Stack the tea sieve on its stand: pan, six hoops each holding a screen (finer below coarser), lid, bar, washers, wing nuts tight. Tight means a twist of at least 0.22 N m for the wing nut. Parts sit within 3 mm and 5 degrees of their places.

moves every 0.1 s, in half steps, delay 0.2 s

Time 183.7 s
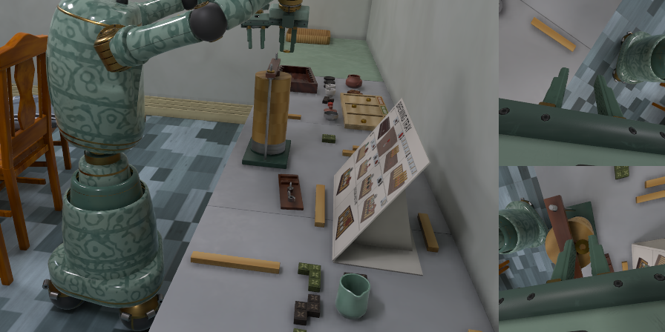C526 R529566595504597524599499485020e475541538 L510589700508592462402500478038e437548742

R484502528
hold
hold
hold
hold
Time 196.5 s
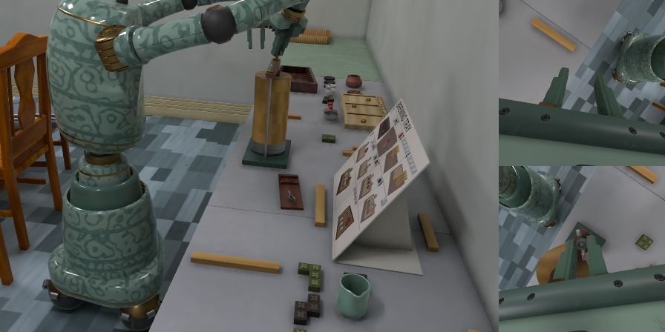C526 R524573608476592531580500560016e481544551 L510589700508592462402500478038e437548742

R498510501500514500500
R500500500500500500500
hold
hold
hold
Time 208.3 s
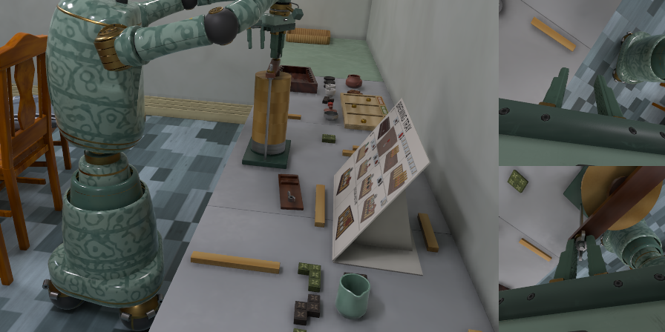C526 R524575608500600501426500433015e482545554 L510589701508592462402500478038e437548742

R501500496498612501500e501500502
R500500494497612499500e497492497
R500500494497612499500
R498500494497612499500e499500498
R498500494498612501500
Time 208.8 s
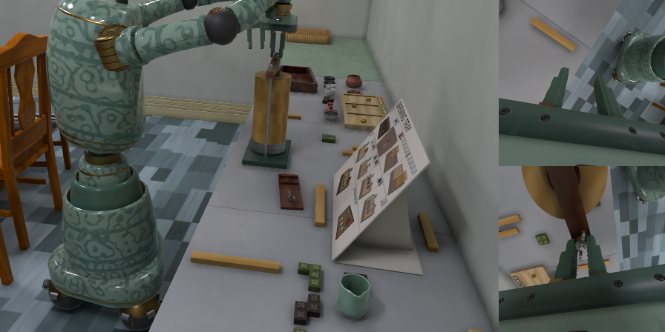C526 R524575608500600501404500527015e482545554 L510589701508592462402500478038e437548742

R499500496498604501534
R499500496498566501500
R497500497500518500500
R497498499500462500500
R498498501500418500500
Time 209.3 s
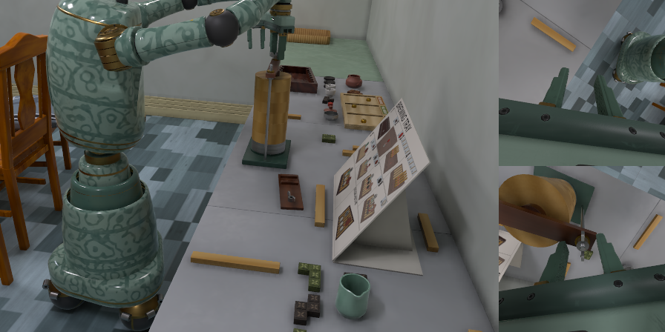C526 R524575607500600500461500592049e483547554 L510589700508592462402500478038e437548741

R498498501500396500500
R498498501500394500500
R499498498502394499500
R500498500503394501500
R498498501501394502500
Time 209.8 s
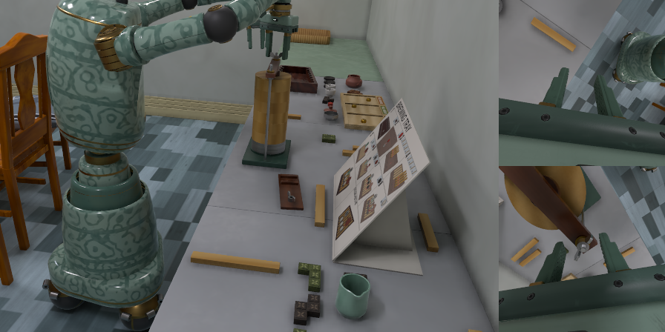C526 R524575607500600500412500548049e481543554 L510589700508592462402500478038e437548742

R498498501500396500500
R497498499500396500500
R499500498500394500500
R498500501502394499500
R498498501503394501500
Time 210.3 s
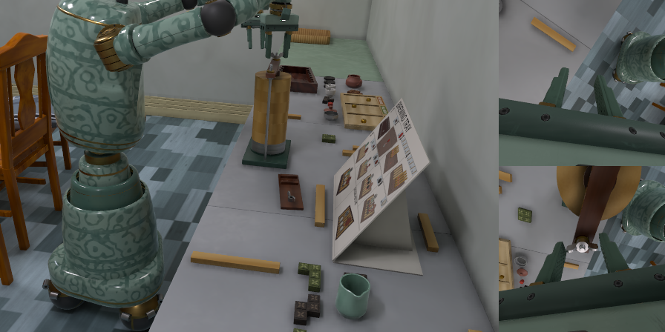C526 R524575608500600500410500456049e480539554 L510589700508592462402500478038e437548742

R499498498501396502500
R499498498500402500500
R498498501500438500500
R497498499500476500500
hold
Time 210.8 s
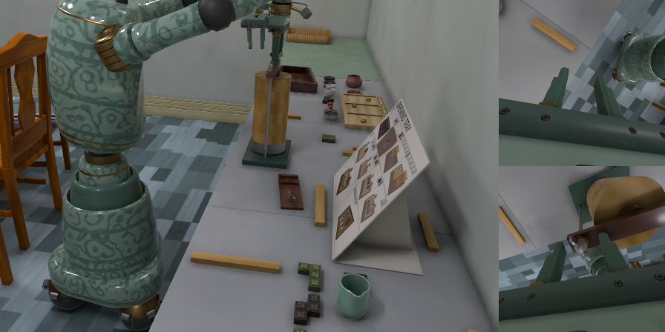C526 R524575608500600500483500401049e479536554 L510589700508592462402500478038e437548742

hold
R498500501500502500460
R498500501500506500460
R498498501500532500460
R497498499499560498484
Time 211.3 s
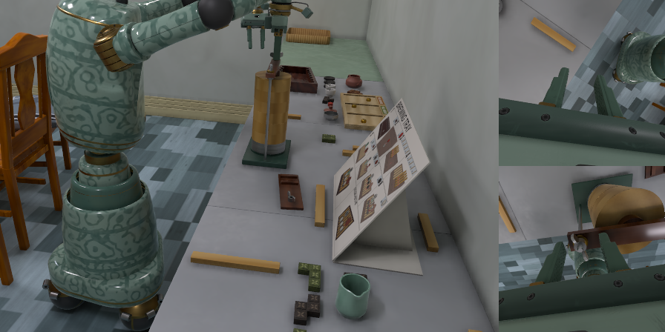C526 R524575607500600500494500400045e479536554 L510589700508592462402500478038e437548742

R497498497499576498500
R497498497500578500500e506514498
R497498497500578500500
R497498497500578500500
R497498497498576501500
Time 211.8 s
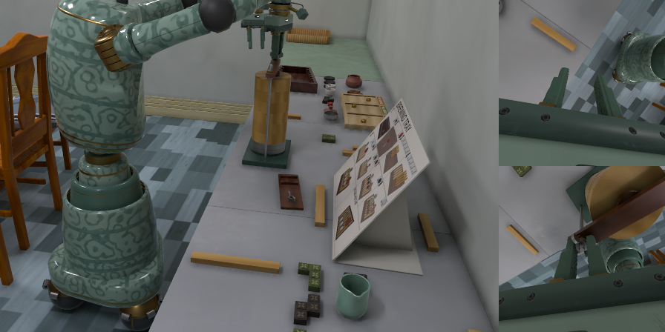C526 R524575608500600500447500415015e479538553 L510589701508592462402500478038e437548742

R497498497498572501500
R497498497498570501500
R497498497498570501500
R497498497500572500500
R497498499500572500500
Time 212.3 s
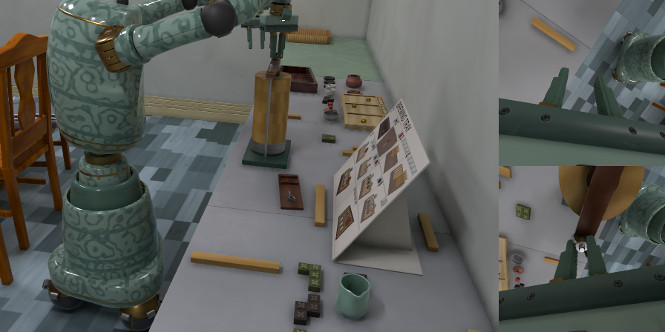C526 R524575608500600501406500466015e480540553 L510589701508592462402500478038e437548742

R497498499498572501500
R497498499498568501500
R498498501500488500500
hold
hold
